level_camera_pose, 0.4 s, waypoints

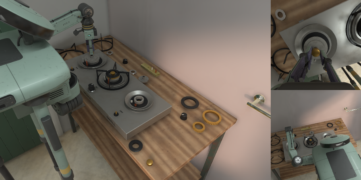R -266 694 1181, 0 100 0, 27 0 -96, 25. Base. Camera 840, 1 65 76, 100 -1 0
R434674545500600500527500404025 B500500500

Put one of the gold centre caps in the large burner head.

R433678545500600500527500404013
